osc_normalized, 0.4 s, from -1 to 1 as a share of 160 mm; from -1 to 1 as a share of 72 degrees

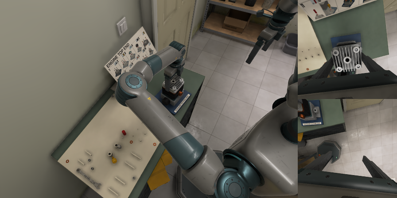R 354 -401 327, 0 0 -100, 0 -100 0, 128. L 583 -33 170, 0 0 -100, 21 -98 0, 104. Base. Camera 168 412 988, 44 -27 -86, -62 -78 -6

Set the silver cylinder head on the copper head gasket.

[0.000, 0.000, 0.000, 0.000, 0.000, 0.000, -1.00, -0.001, -0.001, -0.014, 0.000, 0.000, 0.000, -0.46, 0.000, 0.000, 0.000]
